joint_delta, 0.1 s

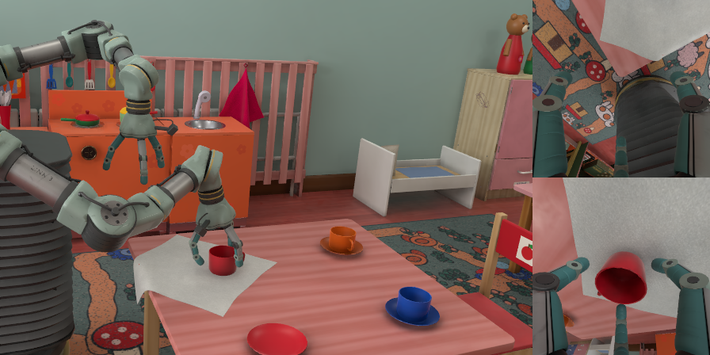R joints 53 26 -43 81 83 -119 -37, 619 -229 504, 24 0 -97, -33 94 -9, 98, tips 0 -59 147, 48 28 147, -48 28 147. L joints 108 11 -105 99 -101 91 -34, 452 -8 659, 0 0 -100, 0 -100 0, 142, tips 0 82 147, 71 -41 147, -71 -41 147. Torso joints 20. Camera 160 -1449 1128, 40 87 -31, 92 -39 8

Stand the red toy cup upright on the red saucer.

R493499500497487512492494i494496499m506496499
